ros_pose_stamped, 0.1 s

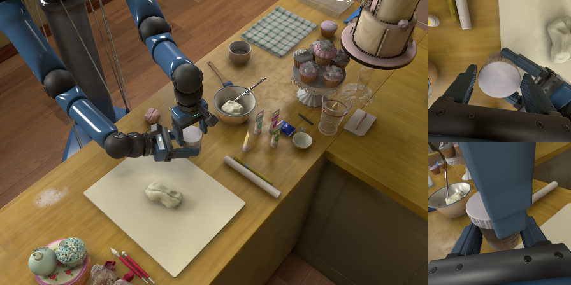R 741 129 1011, 22 93 -29, 97 -23 0, 57. L 743 128 1056, 1 1 -100, 8 -100 0, 73. Camera 1437 -197 1995, -53 31 -79, 49 87 1
right_pose: {position: {x: 0.7410, y: 0.1288, z: 1.0111}, orientation: {x: -0.632, y: -0.497, z: -0.466, w: 0.370}}
right_gripper: {position: 0.0573}
left_pose: {position: {x: 0.7429, y: 0.1282, z: 1.0565}, orientation: {x: -0.999, y: -0.040, z: -0.004, w: 0.002}}
left_gripper: {position: 0.0733}

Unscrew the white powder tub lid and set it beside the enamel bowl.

right_pose: {position: {x: 0.7409, y: 0.1287, z: 1.0115}, orientation: {x: -0.631, y: -0.498, z: -0.466, w: 0.370}}
right_gripper: {position: 0.0475}
left_pose: {position: {x: 0.7428, y: 0.1281, z: 1.0564}, orientation: {x: -0.999, y: -0.040, z: -0.004, w: 0.003}}
left_gripper: {position: 0.0311}
